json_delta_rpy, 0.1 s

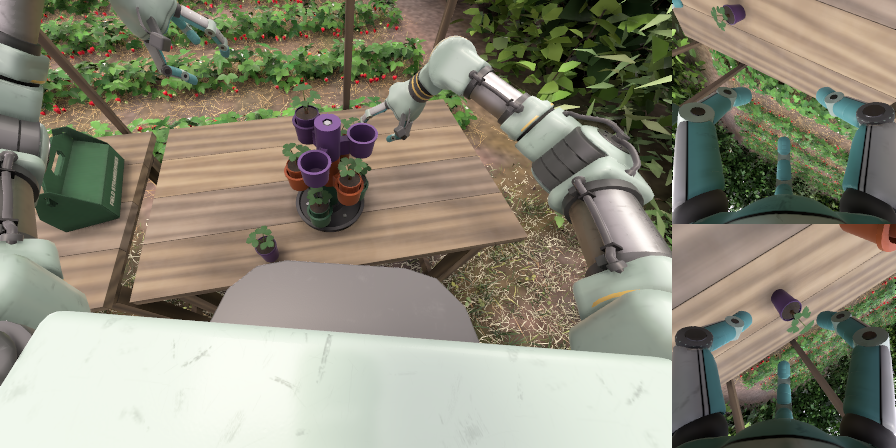R 680 -74 155, 32 43 -84, 53 66 54, 82, tips 0 -49 147, 42 25 147, -42 24 147. L 607 308 349, 43 -26 -87, -75 44 -50, 81, tips 0 49 146, 42 -24 146, -42 -24 147. Base. Camera 94 6 612, 49 4 -87, 7 -100 0

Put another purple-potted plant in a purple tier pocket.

{"right": {"position": {"x": 3.1, "y": 6.1, "z": -11.7}, "rotation": {"roll": 0.1, "pitch": -0.2, "yaw": -2.1}}, "left": {"position": {"x": 0.2, "y": 0.4, "z": -0.2}}}
